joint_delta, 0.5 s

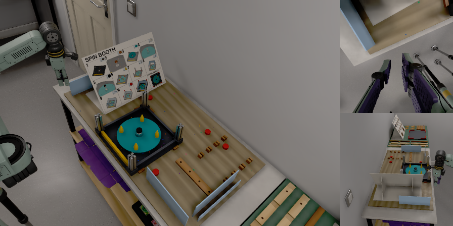R joints -96 110 66 98 65 109 14, 557 303 195, 0 0 -100, -42 -91 0, 21. Torso joints 611. Base. Camera 280 -664 1023, 49 46 -74, 76 -65 9

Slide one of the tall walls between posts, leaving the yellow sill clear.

R621505603292573481468500
